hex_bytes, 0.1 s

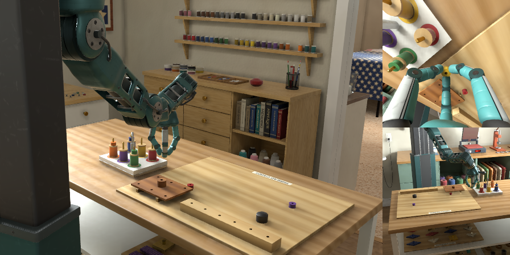R -79 483 1400, 0 100 -2, 91 -1 -41, 15, tips 0 -16 152, 13 8 152, -15 9 152. Base. Camera 1404, 1 27 96, 100 -2 0

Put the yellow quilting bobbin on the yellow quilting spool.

85475871B80A7E88BDFF4800800800800800800800800800800800800
